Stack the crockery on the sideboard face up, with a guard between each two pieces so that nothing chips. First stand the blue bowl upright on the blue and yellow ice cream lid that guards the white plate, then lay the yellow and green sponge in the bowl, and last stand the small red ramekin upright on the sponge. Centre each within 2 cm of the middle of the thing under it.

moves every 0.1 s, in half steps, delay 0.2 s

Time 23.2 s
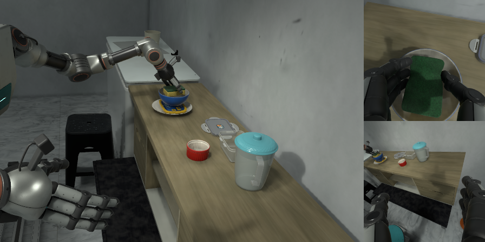C526 R463599377560543568569515429126t500425645i523574647m500574647r477574647e367631340 L502655654550579535548509413052t500537645i523470646m500468646r477466647e392628625

L500528500
L500516500e501510494
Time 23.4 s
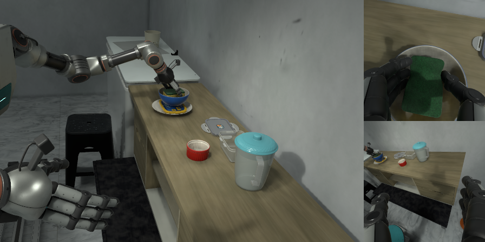C526 R463599377560543568569515429126t500425645i523574647m500574647r477574647e367631340 L502659654550579535548509413052t500537645i523470646m500468646r477466647e392629624

Lm500501500
Lt500500499i500497501m500499501r500500499
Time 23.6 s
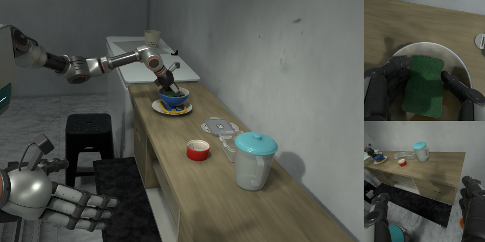C526 R463599377560543568569515429126t500425645i523574647m500574647r477574647e367631340 L502661654550579535548509413052t500537645i523470646m500468646r477466647e392630624

Lt500504500i500491501m500494501r500495500
Lt500506500i500488501m500491500r500492500
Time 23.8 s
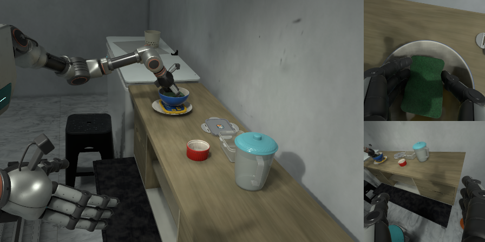C526 R463599377560543568569515429126t500425645i523574647m500574647r477574647e367631340 L502661654550579535548509412053t500538645i523470646m500467647r477465647e392630624

Lt500506500i500490500m500491499r500493500
Lr500495499
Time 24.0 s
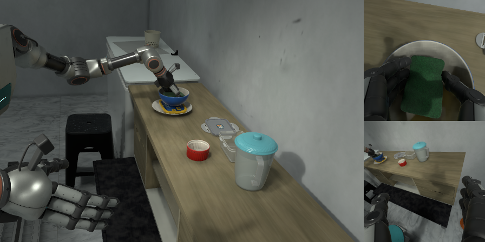C526 R463599377560543568569515429126t500425645i523574647m500574647r477574647e367631340 L502661654550579535548509413061t500541645i523463647m500462647r477461647e392630624

Lm500497500r500498500
Lt500501500
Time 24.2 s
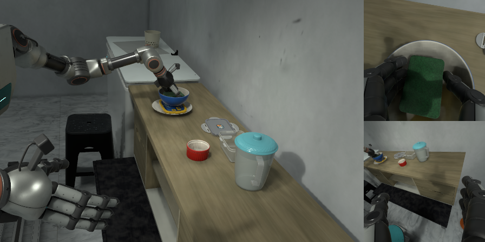C526 R463599377560543568569515429126t500425645i523574647m500574647r477574647e367631340 L502661654550579535548509413068t500544645i523458647m500458647r477458647e392630624

hold
Lm500501500
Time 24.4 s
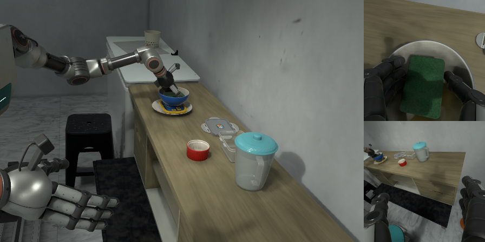C526 R463599377560543568569515429126t500425645i523574647m500574647r477574647e367631340 L502661654550579535548509413070t500545645i523457647m500457647r477457647e392630624

L502500498
hold
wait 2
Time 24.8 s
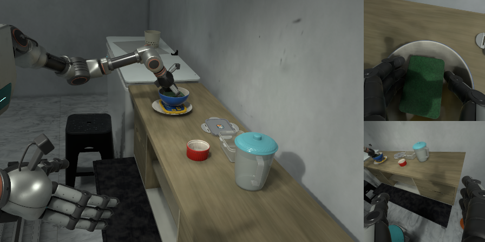C526 R463599377560543568569515429126t500425645i523574647m500574647r477574647e367631340 L503661654550579535548509413070t500545645i523457647m500457647r477457647e392630623

L498476500
L500450500
L501430496
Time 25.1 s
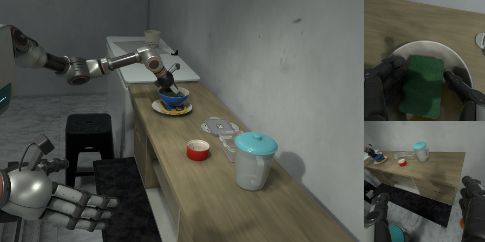C526 R463599377560543568569515429126t500425645i523574647m500574647r477574647e367631340 L503661654550579535548509413070t500545645i523457647m500457647r477457647e392629624

L502420488t500503500i500497500m500497500r500497500e517476505
L507418469498504500500t500509500i500491500m500491500r500492500e520478501
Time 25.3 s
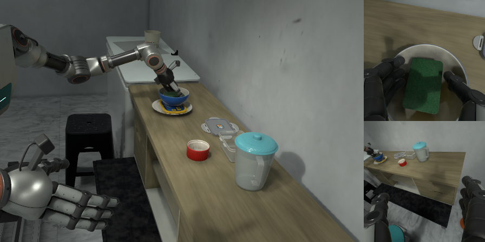C526 R463599377560543568569515429126t500425645i523574647m500574647r477574647e367631340 L503652654550579535548509413070t500545645i523457647m500457647r477457647e393627625

L512424446498510498500t500514500i500486500m500486500r500486500e524484496
L517442425498512498500t500517500i500484500m500484500r500484500
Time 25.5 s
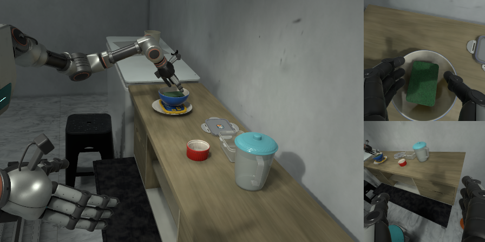C526 R463599377560543568569515429126t500425645i523574647m500574647r477574647e367631340 L503643651550579534547508412075t500547645i523454647m500454647r477454647e395624625

L520462408498510500500
L523478399498512498500
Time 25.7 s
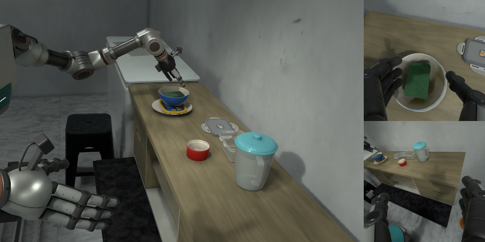C526 R463599377560543568569515429126t500425645i523574647m500574647r477574647e367631340 L505636643552579531543507410094t500556646i523445647m500444647r477444647e398623624

L522488397498516498500e528516473
L522494397498518498500e530520469
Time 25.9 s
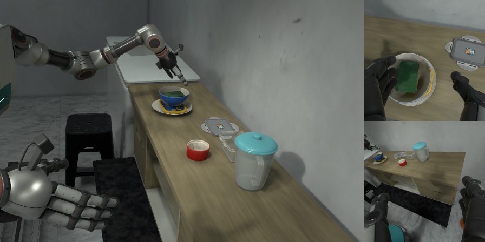C526 R463599377560543568569515429126t500425645i523574647m500574647r477574647e367631340 L507633631554579529539507408105t500562646i523439647m500439647r477439647e401623622

L522498395497518496500e530518469
L522500395497516496500e529516467
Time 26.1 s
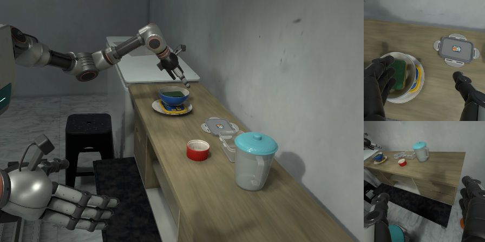C526 R463599377560543568569515429126t500425645i523574647m500574647r477574647e367631340 L510632620556579525533506406106t500563645i523439647m500439647r477439647e404626619

L522504395498516498500e533516463
L522508397498516498500e532516461
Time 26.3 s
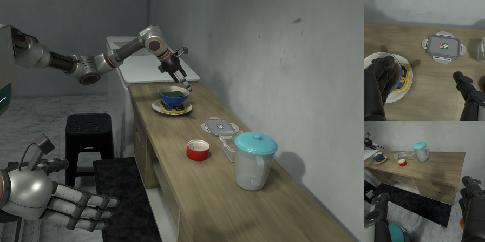C526 R463599377560543568569515429126t500425645i523574647m500574647r477574647e367631340 L512632611558578522528505404107t500563645i523439647m500439647r477439647e408627615

L523514399496514499500e530518459
L523522399496514499500e526520460
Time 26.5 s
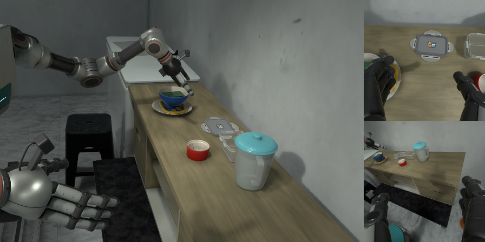C526 R463599377560543568569515429126t500425645i523574647m500574647r477574647e367631340 L515633597560578517521504402107t500564645i523439647m500439647r477439647e411629611

L521530400497514496500e522524458
L521536404497516496500e520526456
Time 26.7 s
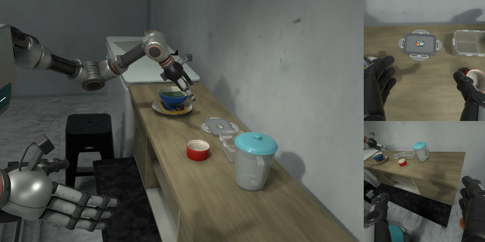C526 R463599377560543568569515429126t500425645i523574647m500574647r477574647e367631340 L517634588561578513518503402107t500564645i523439647m500439647r477439647e414631606

L520542406498516498500e517526455
L520548408498514498500e513526455
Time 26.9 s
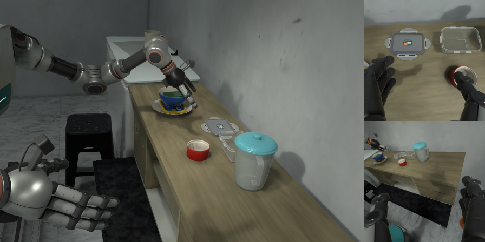C526 R463599377560543568569515429126t500425645i523574647m500574647r477574647e367631340 L520639575563577508511502401107t500564645i523439647m500439647r477439647e417634602

L519552412497514496500e509528456
L518556418497514496500e508516470
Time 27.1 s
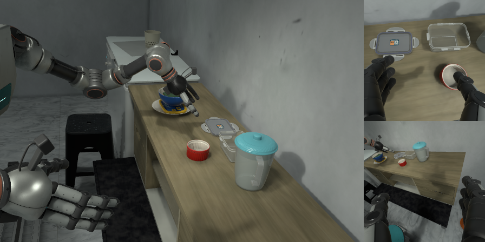C526 R463599377560543568569515429126t500425645i523574647m500574647r477574647e367631340 L522644564564577504505501400107t500564645i523439647m500439647r477439647e418637596

L515554429498512498500e507506483
L510542448498510498500
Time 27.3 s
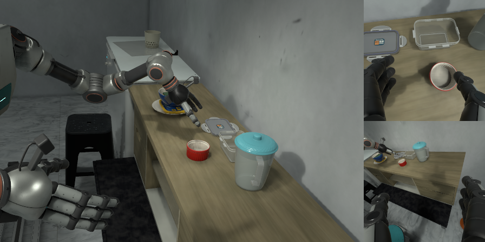C526 R463599377560543568569515429126t500425645i523574647m500574647r477574647e367631340 L524650555565576500500501400107t500564645i523439647m500439647r477439647e419639593

L507528465498508498500
L503514483
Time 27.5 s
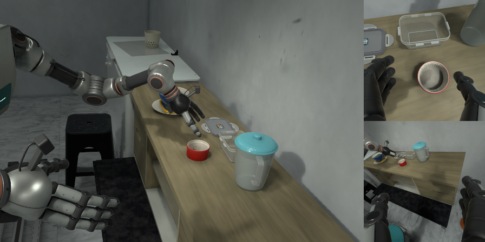C526 R463599377560543568569515429126t500425645i523574647m500574647r477574647e367631340 L525655549565576498496500400107t500564645i523439647m500439647r477439647e420640591

hold
hold
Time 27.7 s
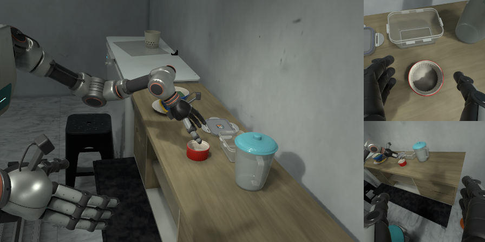C526 R463599377560543568569515429126t500425645i523574647m500574647r477574647e367631340 L526657546565576496494500400107t500564645i523439647m500439647r477439647e420640590

L500500500
L500502500t500497500i500502500m500502500r500501500
